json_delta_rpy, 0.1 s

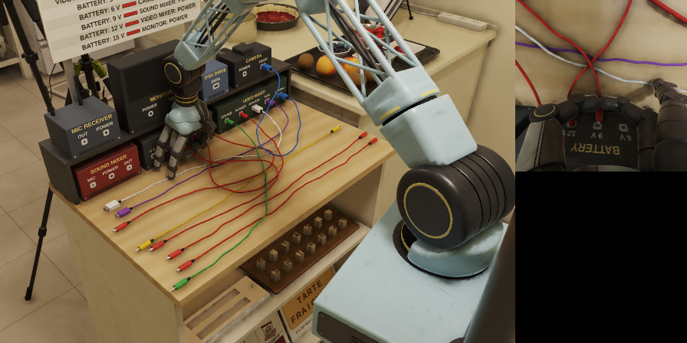R 805 -173 29, 7 -6 -100, 16 99 -4, 0, tips 0 -13 157, 30 95 176, 0 8 160, -30 96 176. Camera -56 687 832, 48 -65 -59, -81 -59 0

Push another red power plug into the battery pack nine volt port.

{"arm": {"position": {"x": 2.2, "y": -0.1, "z": -0.2}}}
